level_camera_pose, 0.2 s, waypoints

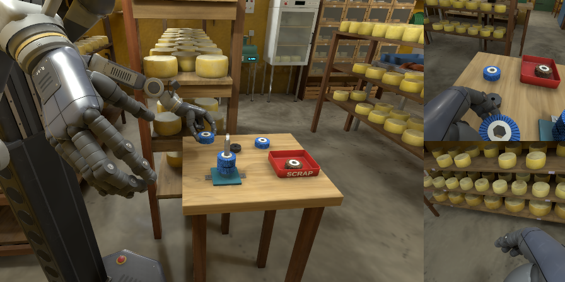R -82 152 271, 63 73 28, 16 23 -96, 96, tips 15 -12 123, 21 106 124, 4 106 125, -13 107 122, -28 104 102. L -17 397 763, 37 78 -51, -81 -1 -59, 49, tips 16 -16 124, 24 -81 125, 6 -80 125, -10 -40 58, -21 -40 53. Base. Camera 485, 1 48 88, 100 -2 0
R480538318563573528516523404096t500500500i500500500m500500500r500500500l500500500 L496599441537578449419499441049t500500500i500500500m500500500r500500500l500500500 B500500500

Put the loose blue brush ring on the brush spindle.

L501580430536578448418500443034t504455483i498525495m500525492r500499499l500499499 B501500500
